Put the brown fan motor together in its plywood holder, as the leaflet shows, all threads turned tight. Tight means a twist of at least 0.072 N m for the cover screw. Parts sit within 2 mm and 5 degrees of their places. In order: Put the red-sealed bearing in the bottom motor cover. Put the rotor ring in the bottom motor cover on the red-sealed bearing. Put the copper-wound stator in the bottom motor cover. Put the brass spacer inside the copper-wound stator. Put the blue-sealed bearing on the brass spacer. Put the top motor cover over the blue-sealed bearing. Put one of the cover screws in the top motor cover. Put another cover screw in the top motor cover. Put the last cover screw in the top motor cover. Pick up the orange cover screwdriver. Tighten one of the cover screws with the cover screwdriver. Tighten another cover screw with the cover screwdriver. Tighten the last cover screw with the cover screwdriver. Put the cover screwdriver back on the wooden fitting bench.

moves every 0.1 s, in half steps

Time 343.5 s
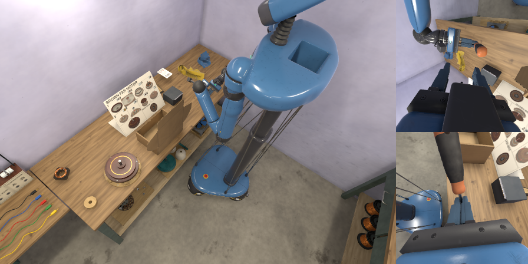C556 R549804538444572458421471555005e642766510 L541759517525568569442568454055e569768430

hold
hold
R487492495517480507500
R472482489536460517500 L500504498500498500500
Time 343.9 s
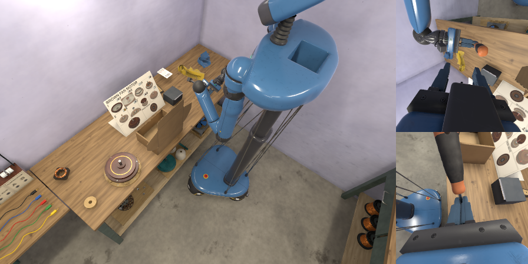C556 R548803537445572458419467548005e642766511 L541759518525568569442568454055e569768430

R460474484543448520500 L500526488498488500500
R457470482547442521500 L500554476498478502500
R455470479549438521500 L500576467498472502500
R455468481547436521500 L501588464498468502500
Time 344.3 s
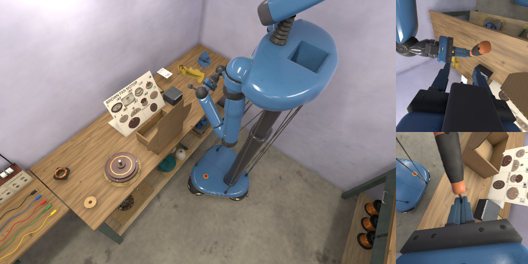C556 R539798534451579462416446496005e637768518 L541770514515569571449567445055e579765418

R452466483545436521500 L498592455500466502500
R449466480543436518500 L495590448500464500500
R447466480541434518500 L494586444502464500500
R445464480542432516500 L493584442502464500500
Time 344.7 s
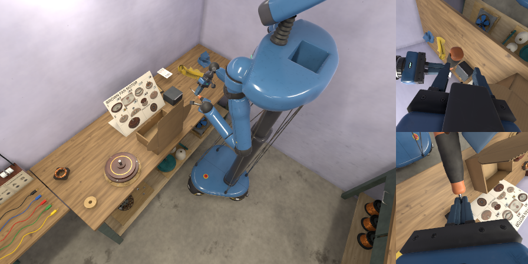C556 R528790529457584467441446440005e624768524 L540790503496569572465567434055e594755400

R443464479540430516500 L494578446502468500500
R441462477538430513500 L494566456504472503500
R439460476538430513500 L497540475502484502500
R437460476536430513500
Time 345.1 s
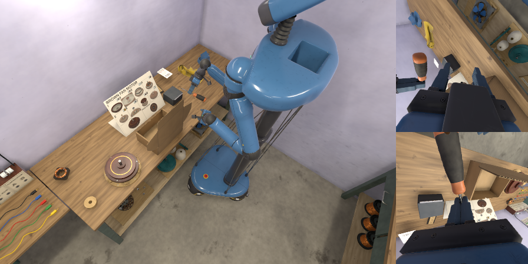C556 R515782524464589472489466407005e606766527 L539803494481568571477568430055e601748392

R433460475535428511500
R429462475535426509500
R423466476533426508500
R417472474531426508500
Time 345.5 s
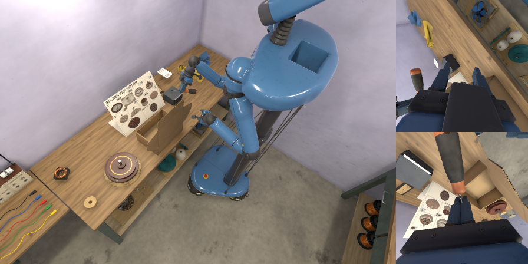C556 R499774519472593478544492411005e586758526 L539804494481568571478567430055e601748392

R411486475529424507500
R406504478528422505500
R412528484526424505500
R427554490524426504500
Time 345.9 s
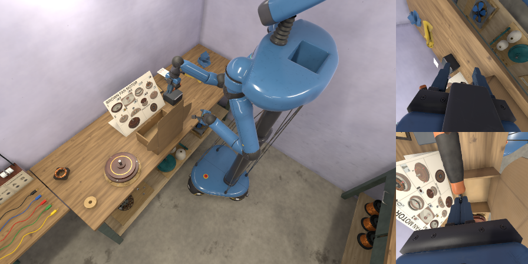C556 R479775514480597483586509451005e567745523 L539803494481568571478567430055e600748392

R464578495522428502500
R504594501520432502500
R537598507518434501500
R557596511516436499500
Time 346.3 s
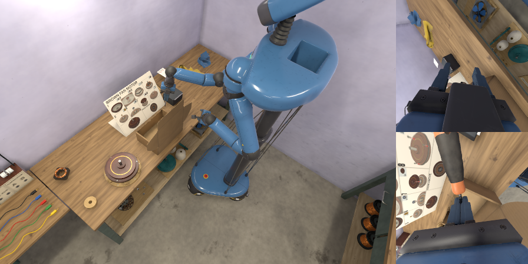C556 R477794514487599490599513504005e565743522 L539804494481568571478567430055e600748392

R565592510515438497500
R565590510513438496500
R563588510511440496500
R563588510509444494500
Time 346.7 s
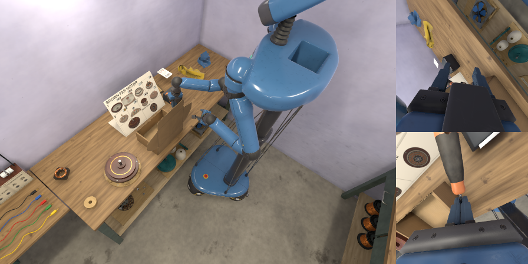C556 R492814516494600495587508549005e575752521 L539803494481568571478567430055e601748392

R559588509509448494500
R555586508507450495500
R542578506505460495500
R524566504505474497500
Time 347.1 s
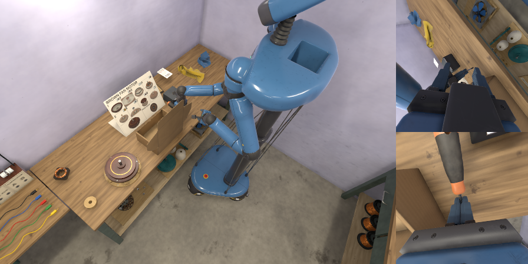C556 R503833517500600499563501577005e581755521 L539803494481568571478567430055e600748392

R508554501502488498500
R502544500
R500524500
hold
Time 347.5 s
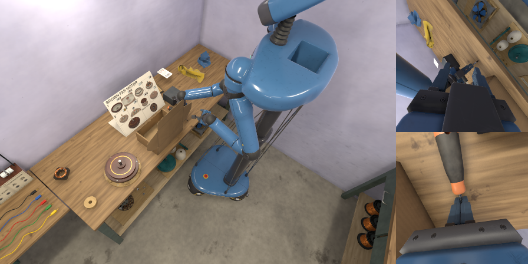C556 R504843518501600500559500581005e578753521 L539804494481568571478567430055e601748392

hold
hold
hold
hold
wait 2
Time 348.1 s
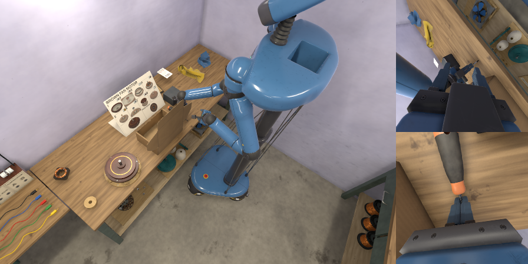C556 R504843518500600500559500581005e578754521 L539803494481568571478567430055e601748392

R500500500500500500525
hold
hold
hold
hold
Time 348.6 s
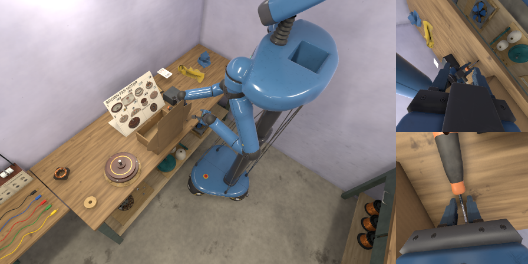C556 R504843518500600500559500581030e578754521 L539803494481568571478567430055e601748392

hold
hold
hold
R500470500
R500440500500500500530
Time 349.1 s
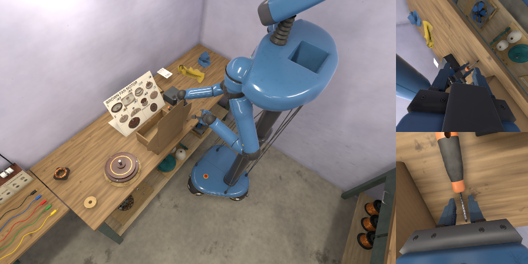C556 R504839518500600500559500581030e579754521 L539804494481568571478567430055e601748392

R500422500
R502414500
R500410500
R502412500
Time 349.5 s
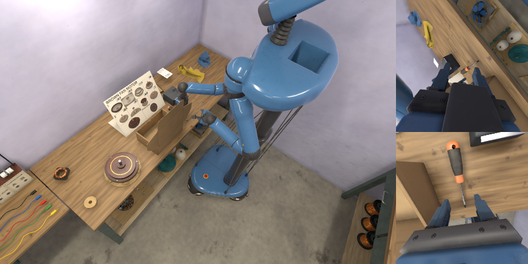C556 R504820518500600500559500581060e584757521 L539803494481568571478567430055e601748392

R500418500
R500432500
R500460498
R500486498
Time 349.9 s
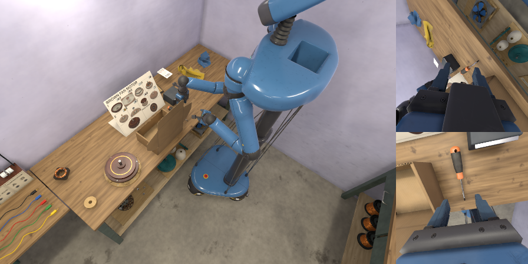C556 R505808518500600500559500581060e584757521 L539803494481568571478567430055e601748392

R500498500
hold
hold
hold
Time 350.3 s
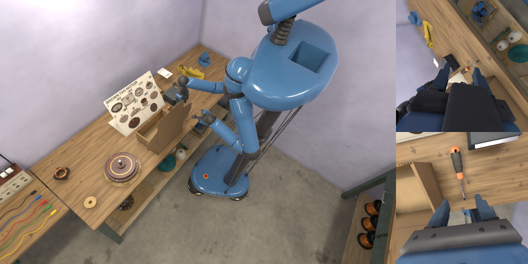C556 R504808518500600500559500581060e584757521 L539803494481568571478567430055e601748392

hold
hold
hold
hold
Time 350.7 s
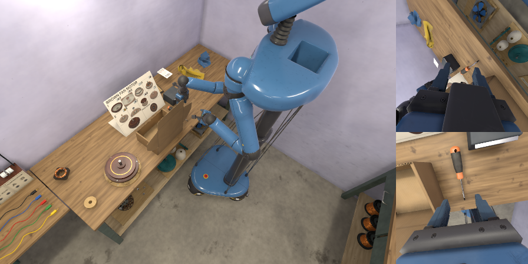C556 R504808518500600500559500581060e584757521 L539803494481568571478567430055e601748392

done
